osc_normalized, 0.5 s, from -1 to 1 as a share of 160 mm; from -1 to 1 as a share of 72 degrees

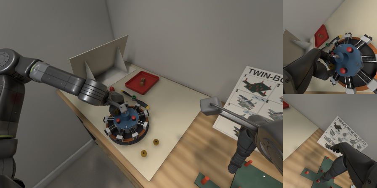R 527 -231 1074, 0 0 -100, 100 0 0, 96, tips 15 -12 123, 21 106 124, 4 106 125, -13 107 122, -28 104 102. L 461 210 940, -15 18 -97, -96 -26 10, 18, tips 15 -30 124, 24 -63 125, 6 -62 125, -10 -40 60, -21 -40 54. Base. Camera 282 -162 1398, 51 53 -68, 67 -74 -8

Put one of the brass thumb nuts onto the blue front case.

[0.001, -0.003, -0.001, 0.000, 0.000, 0.000, -1.00, 0.000, 0.000, 0.000, 0.000, 0.000, 0.000, 0.000, 0.000, 0.000, 0.000, 0.000, 0.000, 0.000, 0.000, 0.000, 0.005, 0.006, -0.002, -0.002, 0.004, 0.416, 0.45, -0.007, 0.053, 0.008, 0.002, -0.033, 0.004, 0.000, -0.033, 0.004, 0.000, 0.000, 0.000, -0.002, 0.000, 0.008, 0.000, 0.000, 0.000]
